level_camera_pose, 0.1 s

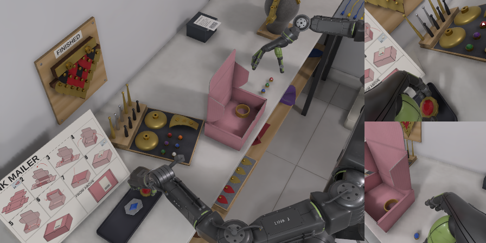R 355 1135 1211, -8 84 -54, -96 8 27, 96, tips 15 -12 123, 21 104 125, 4 106 125, -12 106 122, -28 104 102. L -131 1228 703, -1 100 0, 75 0 -66, 38, tips 15 -13 124, 24 -64 125, 7 -68 126, -10 -40 59, -21 -40 53. Base. Camera 1262, 0 77 63, 100 0 0
R589784553492584446404508527096t500500500i500500500m500500500r500500500l500500500 L467807426499600500575500434038t500500500i500500500m500500500r500500500l500500500 B500500500

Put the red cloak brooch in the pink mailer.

Rt500500499i500502500l500499501 L467801426499600500575500434023t500492499i499504498m500503499r499498500l500499500
